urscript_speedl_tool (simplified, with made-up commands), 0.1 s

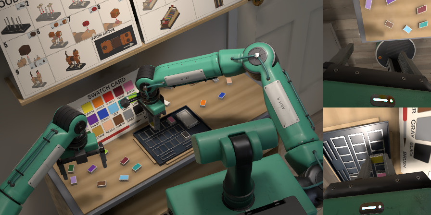R -131 1276 1236, 1 100 -1, -56 1 83, 29. L -327 1164 952, 0 100 0, 95 0 32, 110. Base. Camera 1331, -6 70 72, 100 8 0

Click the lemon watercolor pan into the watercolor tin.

right: speedl(in_tool([0.057, 0.007, 0.024, -0.02, -0.01, 0.04]), a=5)
right: rq_move(214)
left: speedl(in_tool([0.000, 0.000, 0.000, 0.00, 0.00, 0.00]), a=5)
left: rq_move(0)
set_base([0.000, 0.000, 0.00])
